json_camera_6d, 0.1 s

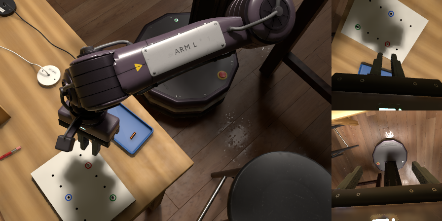R -92 -426 692, -6 38 92, -57 -77 28, 110. L -165 79 721, -16 59 79, -90 -41 13, 18. Camera 791, 6 -38 -92
{"right": {"position": [-0.092, -0.426, 0.692], "rotation": [-0.818, 0.513, -0.260, -0.572, -0.771, 0.281], "gripper": 0.110}, "left": {"position": [-0.165, 0.079, 0.721], "rotation": [-0.399, 0.693, -0.601, -0.904, -0.408, 0.129], "gripper": 0.018}}

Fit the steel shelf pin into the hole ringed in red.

{"right": {"position": [-0.092, -0.426, 0.692], "rotation": [-0.818, 0.512, -0.261, -0.572, -0.770, 0.282], "gripper": 0.110}, "left": {"position": [-0.157, 0.059, 0.709], "rotation": [-0.400, 0.695, -0.598, -0.904, -0.408, 0.130], "gripper": 0.018}}
